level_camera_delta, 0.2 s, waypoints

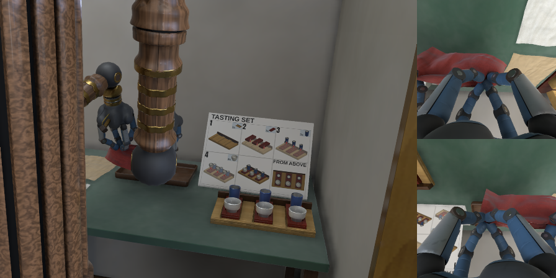R -125 450 1341, 6 94 34, -61 -24 76, 6, tips 0 -15 174, 10 -4 173, -1 11 172, -10 1 172. L -295 447 1372, 6 94 34, -79 25 -56, 13, tips 0 16 176, 19 -1 174, 1 -17 172, 0 -2 177. Base. Camera 617, 2 28 96, 100 -6 0

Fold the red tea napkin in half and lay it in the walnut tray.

R500500500500500500494t500516490i476504482m501475482r524499483 L500500500500500500487t500479485i470501481m499523484r534503470
